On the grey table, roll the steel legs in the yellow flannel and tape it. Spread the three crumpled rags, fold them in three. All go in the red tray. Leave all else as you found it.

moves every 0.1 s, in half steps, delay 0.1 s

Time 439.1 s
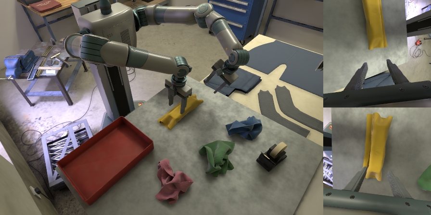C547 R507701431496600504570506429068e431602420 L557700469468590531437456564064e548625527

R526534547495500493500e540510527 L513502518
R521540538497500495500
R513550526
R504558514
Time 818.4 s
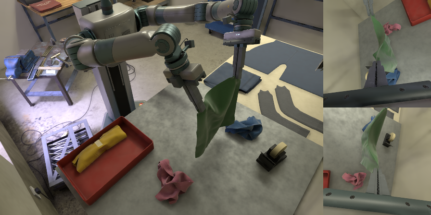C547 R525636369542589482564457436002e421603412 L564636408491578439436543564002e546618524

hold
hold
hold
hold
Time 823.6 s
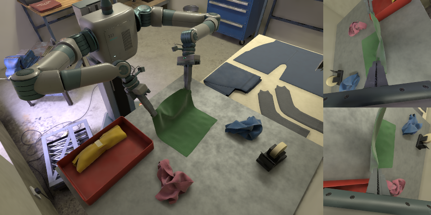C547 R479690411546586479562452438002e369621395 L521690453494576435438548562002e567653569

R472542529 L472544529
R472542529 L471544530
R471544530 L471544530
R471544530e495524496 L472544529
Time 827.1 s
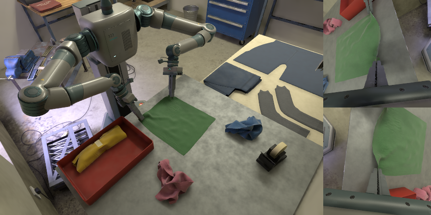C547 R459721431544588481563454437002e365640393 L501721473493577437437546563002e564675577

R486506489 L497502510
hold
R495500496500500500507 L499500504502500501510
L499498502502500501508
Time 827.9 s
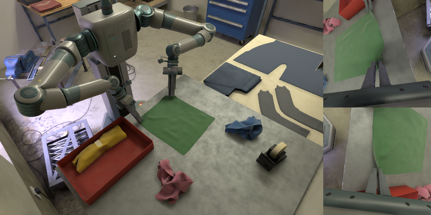C547 R457722429544588481563455437002e361641394 L501721474492578437437545563010e564675578

hold
hold
hold
hold
R499498502500500500504 L499498502498500499508
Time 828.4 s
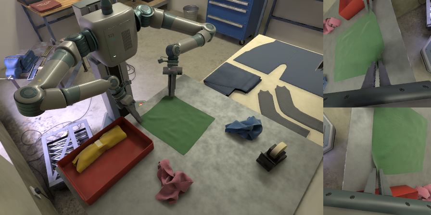C547 R456722429544588481563455437009e360641394 L500721474492578437437545563010e564675578

hold
hold
hold
R499498502499500502503 L500498503
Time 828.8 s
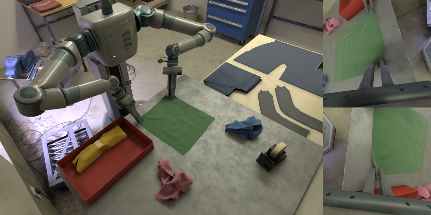C547 R456722429544588481563455437013e360641394 L500721474493577437437546563018e564675578

R494492501503500505500 L499492507503500503500
R490484502507500511500 L500486513507500508503
R485474503513500513500 L501476518512500507500
R481466505513500516505 L501470524515498507505
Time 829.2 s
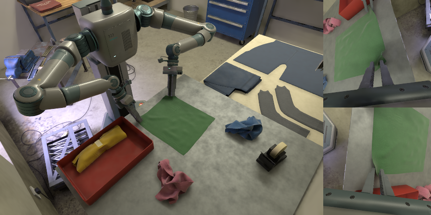C547 R456721429542589482564457436016e360640394 L501721475492578438436544564018e564674579

R477456507516500515500 L502460530519496505500
R475446508516500518505 L502452532522496505500
R480438509515500517500e497446507 L502442530523496503500
R484436510512500517500 L501442524523496503500
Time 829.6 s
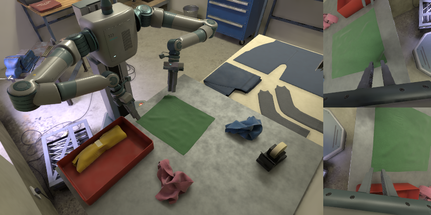C547 R452715430534594490567469433025e358633395 L501715479490583446434535566023e566667577

R489454507 L500458516
L501476508510498500503
R497492503
hold
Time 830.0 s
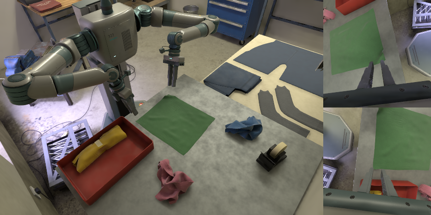C547 R450707431527596495569477431025e358627396 L501707482489588454432527568024e567659574

hold
R499498502
hold
hold
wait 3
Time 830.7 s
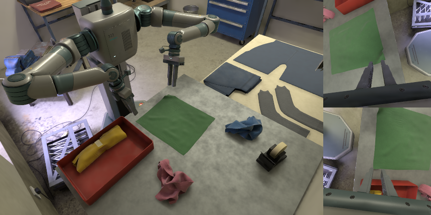C547 R450707431527596495569477431025e358626396 L502707482490589455432527569026e567658573

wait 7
R511498493500500503500 L508498493503498500500
R525498484501500506500 L518500481507498498500e501486480
R545498469501500508500 L534500464512496497500
R561500459502498510500 L548500449517496498500
R572500452501498511500 L556498443520494498500
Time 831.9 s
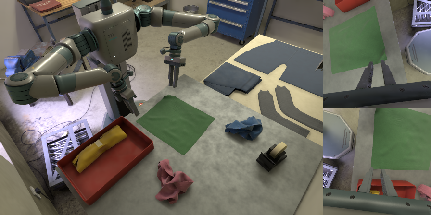C547 R454707428524597496570480431025e362626395 L504707480491590458432525569026e567656570

R573500451501498511500e582488500 L558498441521494496500
R574498452501498511500e586486502 L558498441521494496500
R573496451500498510500 L558498441521494496500
R573496451500498510500 L558498441521494496500
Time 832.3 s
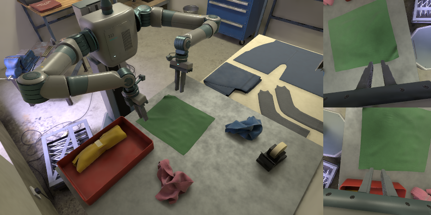C547 R466707420517598498572486432025e375624395 L513708469493595469430518569026e565653560

R573498451500498513500 L558496441522494495500
R574498449501498511500 L558496441522494495500
R574498449501498511503 L556496440521494496500
R574498449500498510500 L556498440521494496500
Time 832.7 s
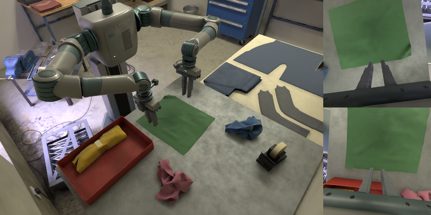C547 R478707411510599499573492432025e389623396 L523707459496598482428510569026e562649548

R573498451498498512500 L556498443519494495500
R572502452498498512500e600508526 L556502443519494495500
R570506451500498510500 L558506444518494494500
R566516450499498507500 L555516444514496496500
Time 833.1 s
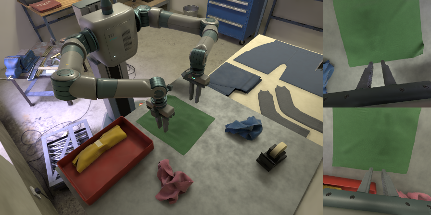C547 R490707402503600500575497433028e404625398 L533708449498600494426503567026e556646535

R563526448 L554526446
R560536448 L553534447
R558540447 L553540450
R553540450 L549540455
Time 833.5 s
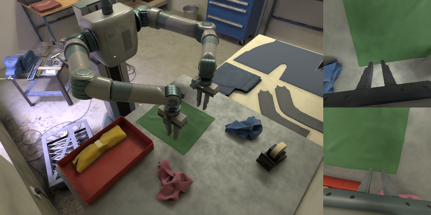C547 R501711393500600501575501434028e417629402 L542711439499600501425499566026e550647524

R546538455498500499500 L544538461
R536530465 L535530469
R524522476 L523522478
R513510487 L513512487
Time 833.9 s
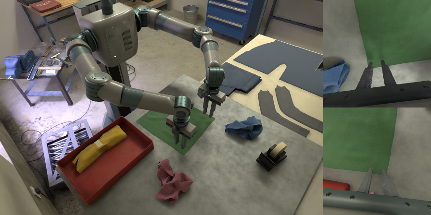C547 R509718385499600501575501434028e428636407 L549718432500600501425499566026e545649517

R504504495
hold
R500498503 L500498503
hold
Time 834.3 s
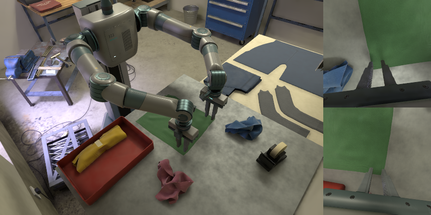C547 R511720383500600500575500434028e430638408 L551720430500600500425500566026e543650515

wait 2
R500508500 L499506502
R503516500 L499516502
R504522498 L499520502
R504518498 L499518502
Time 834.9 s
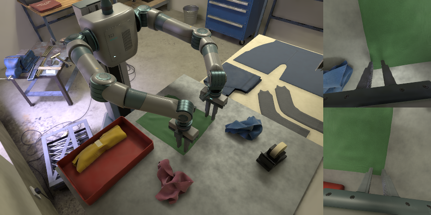C547 R511721383500600500575500434028e431639408 L551721430500600500425500566026e543651515

R500512500
L497504503
hold
hold
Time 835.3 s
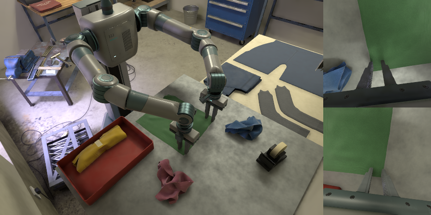C547 R512724382500600500575500434028e432641409 L551723429500600500425500566026e543652515

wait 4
L497496503
hold
hold
L499498504
hold
hold
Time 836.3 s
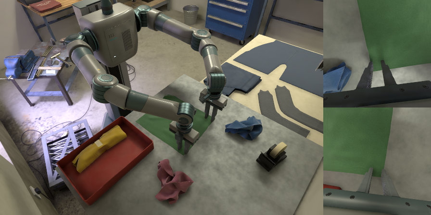C547 R512724382500600500575500434028e432641409 L551723430500600500425500566026e543652515

hold
R499498502 L499500502
R499502502 L499502502
L499504502
R497502503 L497504503
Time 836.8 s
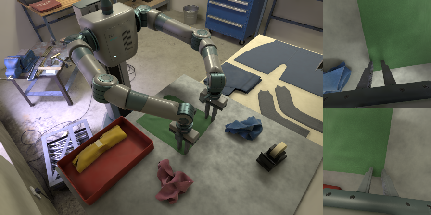C547 R512724382500600500575500434028e432641409 L551724430500600500425500566026e543653515

R497500503
R497500503500500500496 L497502503500500500497
R497502503
R496504505500500500495 L496502505500500500494
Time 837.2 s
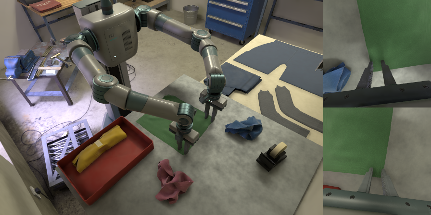C547 R512724382500600500575500434024e432641409 L551724430500600500425500566025e543653515

R495504506 L495502506
R493504505500500500496 L494504508499500502496
R492504507 L494504508
R493504505500500500495 L495504506500500500496
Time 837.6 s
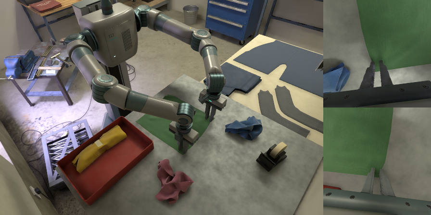C547 R512725383500600500575500434016e431641408 L551725430500600500425500566016e543653516

R494504508 L495504506
R495504506500500500497 L495506506500500500496
R494506508 L494504508
R494504508500500500497 L494504508500500500497
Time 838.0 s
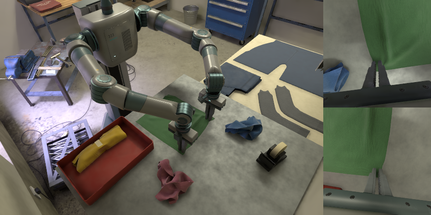C547 R511725383500600500575500434009e430641407 L550725431500600499425501566008e544653517

R492504507 L492506507
R493504505500500500495 L493506505
R493506505 L492504507
R493506505
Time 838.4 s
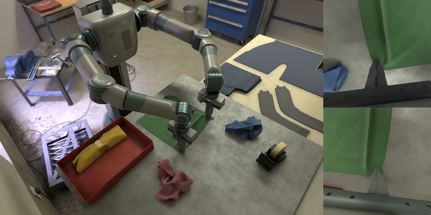C547 R510725384501600500575499434000e429640407 L549725431501600499425501566000e545653517

R493504505500500503500 L495504506
hold
hold
R496506502 L497506503
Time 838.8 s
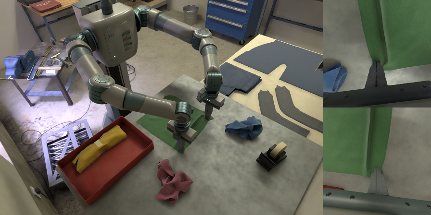C547 R510725384500600500575500434000e429640407 L549725432501600499425501566000e545653518

R496506502500500500500
hold
hold
hold
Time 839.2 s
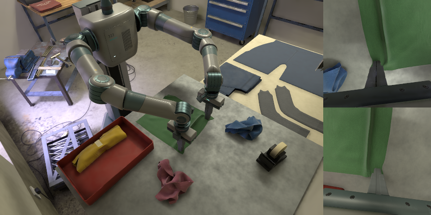C547 R510725384500600500575500434000e428640407 L549725432501600499425501566000e545653518

R499506502500500500510 L499506502502500501508
R500506500500500500514 L500506503502500501514
L502506501
R501506498500500500520 L502506501500500500507
R501506498 L503506500
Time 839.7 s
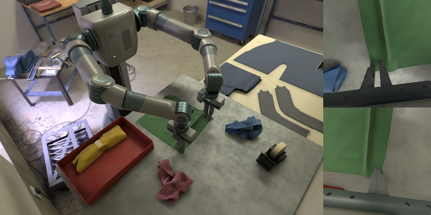C547 R510725384500600500575500434000e429641407 L549725432500600500425500566020e544653517

R501506498500500500527 L503506500500500500508
R501506498 L503506500
R501506498499500502508 L501506498500500500507
L501506498
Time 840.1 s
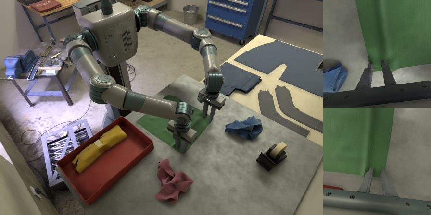C547 R510725384500600500575500434034e430641407 L550725431500600500425500566033e544653517

R501506498500500500507 L501506498500500500508
R503506500500500500500 L503506500
R503506500
hold
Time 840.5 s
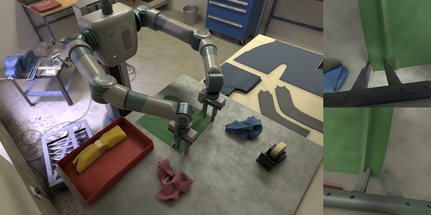C547 R511725383500600500575500434041e431641408 L550725431500600500425500566041e544653516

L502506501
hold
hold
hold
L503506500500500500507
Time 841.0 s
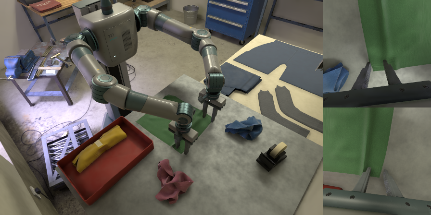C547 R511725383499600500575501434041e431641408 L550725431500600500425500566041e544653516

L505506497
hold
hold
hold
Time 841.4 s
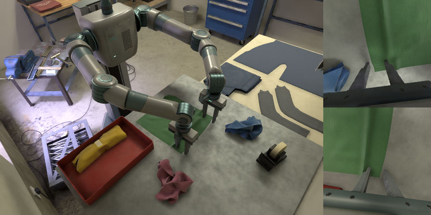C547 R511725383499600500575501434041e431641408 L551725430500600500425499566048e543653515

hold
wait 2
R500504500498500499495 L502504501498500499494
R501506498 L503506500
R503506497500500500495 L504506498498500499494
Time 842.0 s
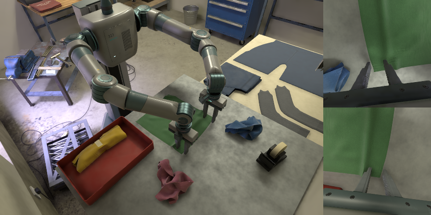C547 R511725383499600500575500434037e431641408 L551725430500600500425499566042e543653515

R505506497 L505506497
R505506497500500500495 L505506497498500499495
L507506495
R504506498498500499495 L507504495498500499494
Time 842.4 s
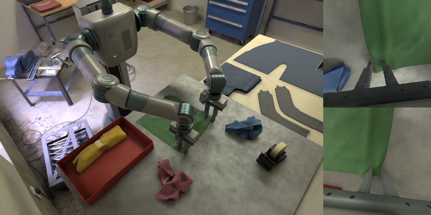C547 R512725382499600500575501434027e433642409 L551725430500600500425500566032e542653514

R504506498 L505506497
R505506497500500497495 L505506497498500499494
R505506497 L505506497
R504506498500500500495 L505506497500500500495
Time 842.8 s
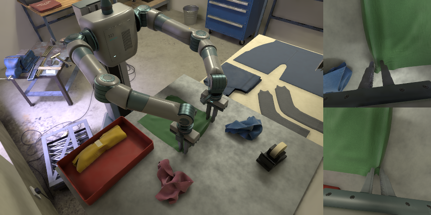C547 R512725382500600500575500434018e433642410 L552725429500600500425500566020e541653513

R504506498 L505506497
R504506498500500500496 L505504497500500500494
R504506498 L507504498
R504506498498500499497 L505506497498500499497
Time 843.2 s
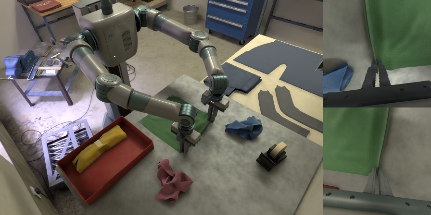C547 R513725381499600500575501434010e435643410 L553725428500600500425499566010e540653512

R504506498 L505506497
R503508497500500500495 L505504497
R504506495500500500500 L505506497
L505506497
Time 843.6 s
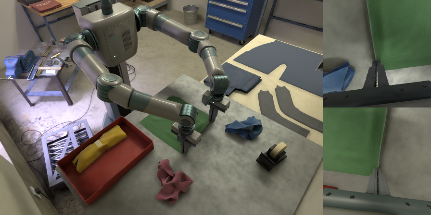C547 R514725380500600500575500434003e436643411 L554725427500600500425500566005e539653511

R503508500
hold
hold
hold
